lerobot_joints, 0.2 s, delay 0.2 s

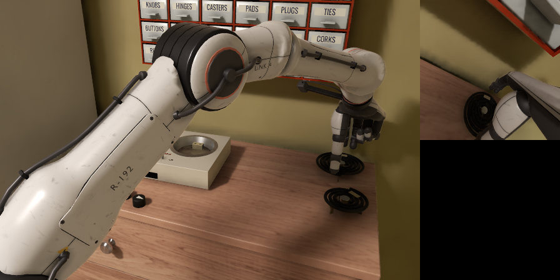R joints 8 46 59 6 46 -42, 873 -46 58, 1 0 -100, 98 20 1, 136, tips 21 -15 175, 34 147 177, 9 148 178, -14 57 94, -30 55 85. Torso joints 537. Base. Camera 7 -363 505, 66 61 -43, 68 -74 0
{"j1.pos": 7.8, "j2.pos": 46.3, "j3.pos": 59.5, "j4.pos": 6.2, "j5.pos": 46.1, "j6.pos": -41.5, "grip.pos": 100, "thumb_x.pos": 21.2, "thumb_y.pos": -14.6, "thumb_z.pos": 175.3, "index_x.pos": 33.9, "index_y.pos": 147.0, "index_z.pos": 177.3, "middle_x.pos": 9.2, "middle_y.pos": 147.8, "middle_z.pos": 178.3, "ring_x.pos": -14.2, "ring_y.pos": 57.2, "ring_z.pos": 93.9, "little_x.pos": -30.2, "little_y.pos": 55.3, "little_z.pos": 84.6, "t1.pos": 537.1, "forward.pos": 0.0, "left.pos": 0.0, "turn_left.pos": 0.0}

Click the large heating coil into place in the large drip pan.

{"j1.pos": 7.9, "j2.pos": 47.1, "j3.pos": 61.2, "j4.pos": 8.1, "j5.pos": 43.3, "j6.pos": -42.2, "grip.pos": 100, "thumb_x.pos": 21.3, "thumb_y.pos": -14.7, "thumb_z.pos": 175.3, "index_x.pos": 33.8, "index_y.pos": 147.2, "index_z.pos": 177.2, "middle_x.pos": 9.2, "middle_y.pos": 147.9, "middle_z.pos": 178.3, "ring_x.pos": -14.2, "ring_y.pos": 57.3, "ring_z.pos": 93.8, "little_x.pos": -29.8, "little_y.pos": 55.3, "little_z.pos": 84.7, "t1.pos": 537.2, "forward.pos": 0.0, "left.pos": 0.0, "turn_left.pos": 0.0}
